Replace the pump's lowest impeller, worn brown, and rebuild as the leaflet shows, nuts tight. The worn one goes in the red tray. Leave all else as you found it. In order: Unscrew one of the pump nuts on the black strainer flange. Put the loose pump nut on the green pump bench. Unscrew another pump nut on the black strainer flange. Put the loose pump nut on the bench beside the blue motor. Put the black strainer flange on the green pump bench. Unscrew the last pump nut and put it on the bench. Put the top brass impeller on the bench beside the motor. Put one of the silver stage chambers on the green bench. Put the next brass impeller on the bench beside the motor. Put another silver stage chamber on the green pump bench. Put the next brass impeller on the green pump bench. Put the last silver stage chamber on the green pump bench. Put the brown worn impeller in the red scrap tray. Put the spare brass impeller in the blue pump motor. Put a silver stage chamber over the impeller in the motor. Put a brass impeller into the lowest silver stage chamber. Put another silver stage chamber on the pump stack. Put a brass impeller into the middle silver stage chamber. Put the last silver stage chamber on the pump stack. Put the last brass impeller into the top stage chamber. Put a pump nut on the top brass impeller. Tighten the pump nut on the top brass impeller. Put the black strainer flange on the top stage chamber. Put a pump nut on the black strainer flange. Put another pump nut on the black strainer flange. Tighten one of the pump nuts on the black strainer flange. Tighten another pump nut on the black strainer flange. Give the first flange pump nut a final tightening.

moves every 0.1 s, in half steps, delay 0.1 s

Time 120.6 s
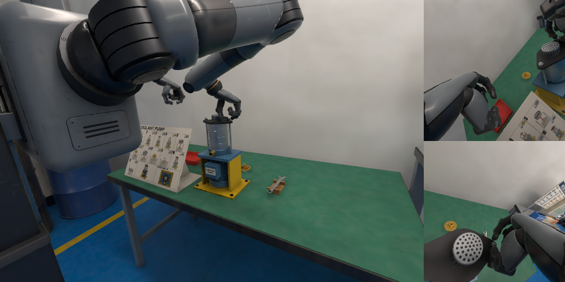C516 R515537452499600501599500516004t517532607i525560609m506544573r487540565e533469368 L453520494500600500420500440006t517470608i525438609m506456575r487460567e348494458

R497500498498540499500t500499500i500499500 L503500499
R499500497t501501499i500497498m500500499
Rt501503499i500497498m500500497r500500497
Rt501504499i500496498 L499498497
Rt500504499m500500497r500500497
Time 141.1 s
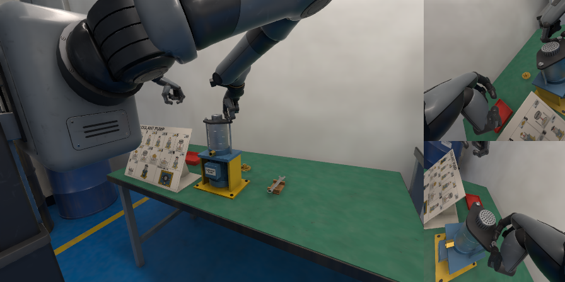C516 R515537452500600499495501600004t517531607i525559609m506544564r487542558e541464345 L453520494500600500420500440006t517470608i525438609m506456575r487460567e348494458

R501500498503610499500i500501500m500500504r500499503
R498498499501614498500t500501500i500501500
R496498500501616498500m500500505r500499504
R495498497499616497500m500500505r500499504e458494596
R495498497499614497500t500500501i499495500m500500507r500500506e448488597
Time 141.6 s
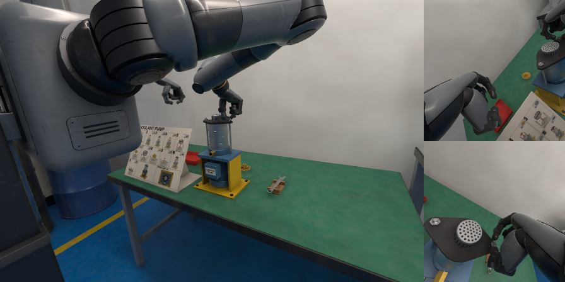C516 R516537452499600501582501558005t517531607i525561609m506544568r487541561e539472357 L453520493500600500420500440006t517470608i525438609m506456575r487460567e348494458

R497498498498614499500r500500505e444496592
R494498499498590499500e451492568
R496498500498542499500t501502499i500499499
Rt501504498i500497498m500500499r500500498
R498500496497498501500t501504498m500500497r500500497
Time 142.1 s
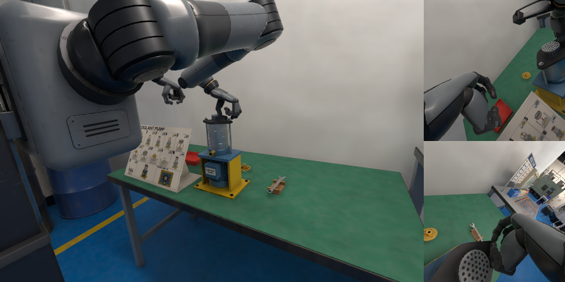C516 R515537452500600501598500479003t517532608i525557609m506544575r487540567e528469376 L453520494500600500420500440006t517470608i525438609m506456575r487460567e347494458

R499500497498472499500t501504499i500496498e509490485
R502502501500428500500t500504499m500500497r500500497
R503502502499396502500t500505499i499495497m500500497r500500497
R504504500499386502500t501506498i500494497m500500497
R504504500499386502500i499493497m500500497r500500497
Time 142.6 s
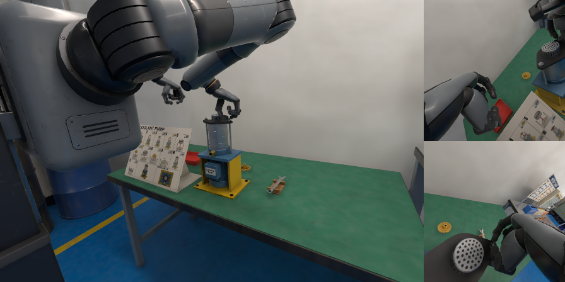C516 R515536452500600500597500525000t517534607i525557609m506544571r487540562e534467367 L453520494500600500420500440006t517470608i525438609m506456575r487460567e347494458

R503504502497386501500t501507497i499493496m500500497e535502411
R503504502500388500500m500500497r500500497
R503504502499394502500m500500497r500501498e514492438
R503504502499404502500
R503504502501416503500m500501498r500501499 L502500501
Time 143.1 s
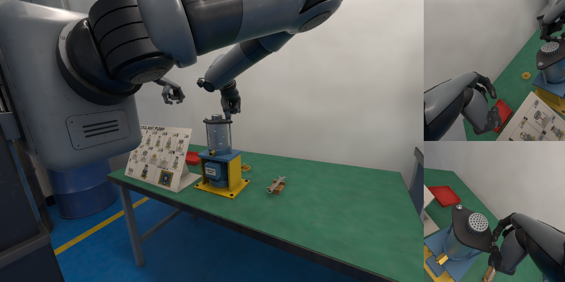C516 R515536452500600499527501596000t517533607i525557608m506544566r487541558e542467346 L453520493500600500420500440006t517470608i525438609m506456575r487460567e347494458

R503504502501424503500
R503504502500432500500t501506498i499494497r500501499
R503504502500458500500t501502499i500498499m500499500r500501500e499502509
R503504502499488502500t500499500i500501500m500499501r500500501
R503504499500524500500i500502500r500499501 L500500500
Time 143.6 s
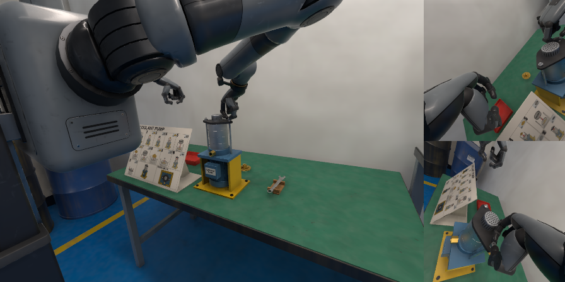C516 R515536453500600500465500593001t517533607i525557609m506545564r487542557e542466345 L453520493500600500420500440006t517470608i525438609m506456575r487460567e348494458

R503504499500556500500t499498500i500503500
R501502498500570500500e502502492
R499500497501578498500
R501500498501588498500i500501500m500500502r500500501
R501498498503598499500i500501500m500500503r500499502
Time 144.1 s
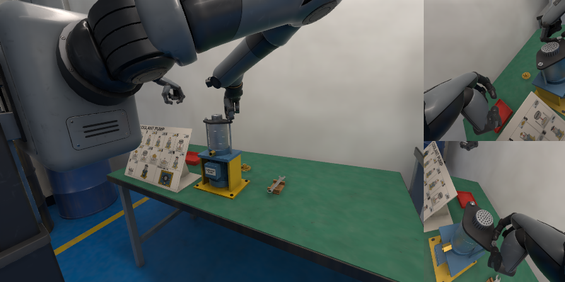C516 R516537452500600499512501599004t517531607i525560608m506544565r487541558e542465345 L453520493500600500420500440006t517470608i525438609m506456575r487460567e348494458

R499500497503608499500m500500503r500499503
R497500498501614498500m500500505r500499505e472502584
R497498498499616497500t501501501m500500505r500500505
R497498498498616499500t501505501i500496501m500500506r500500505e453506596
R494498499498616499500
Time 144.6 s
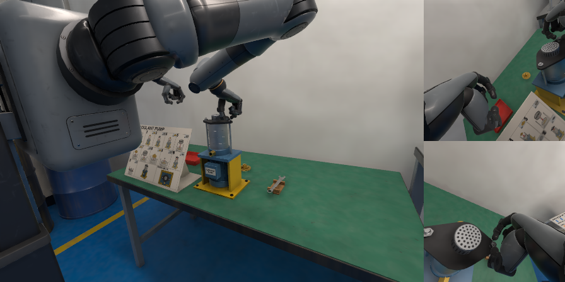C516 R516537451499600501590500543005t517531607i525561608m506544571r487540564e537468362 L453519493500600500420500440006t517470608i525438609m506456575r487460567e348494458

R494498499498598499500t501500500i500495500e448498574
R497502498498554499500
R499502497t501501499i500497498
Rt501504498i500496497m500500497r500500498
Rt500505498r500500497 L501498498
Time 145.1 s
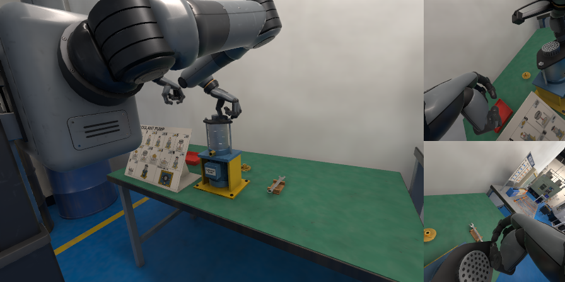C516 R515536452500600501597500477001t518532608i525557609m506544575r487540566e527468376 L453520494500600500420500440006t517470608i525438609m506456575r487460567e348494458

R498500499497482501500i500496498m500500497
R502502501497438501500i500495498m500500497r500500497
R503502502500402500500t500505498i499494497m500500497r500500497e545486431
R504502500502388501500m500500497
R504504500499384502500t502507498i500493497m500500497r500501498e545492408 L501500498
